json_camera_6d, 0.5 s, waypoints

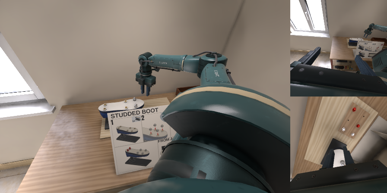R 1 -23 720, -1 79 61, 78 39 -48, 28. L -374 148 -137, -15 -19 97, 99 4 16, 110. Base. Head -54 38. Camera 632, 0 -79 -62
{"right": {"position": [0.001, -0.023, 0.720], "rotation": [0.620, -0.476, 0.624, 0.785, 0.386, -0.485], "gripper": 0.028}, "left": {"position": [-0.374, 0.148, -0.137], "rotation": [0.068, -0.982, -0.178, 0.986, 0.039, 0.163], "gripper": 0.110}, "base": [0.000, 0.000, 0.000], "head": [-0.943, 0.663]}

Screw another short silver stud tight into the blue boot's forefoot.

{"right": {"position": [0.061, 0.042, 0.783], "rotation": [-0.145, -0.610, 0.779, 0.989, -0.081, 0.120], "gripper": 0.028}, "left": {"position": [-0.375, 0.148, -0.137], "rotation": [0.067, -0.982, -0.178, 0.986, 0.038, 0.163], "gripper": 0.110}, "base": [0.000, 0.000, 0.000], "head": [-0.943, 0.663]}
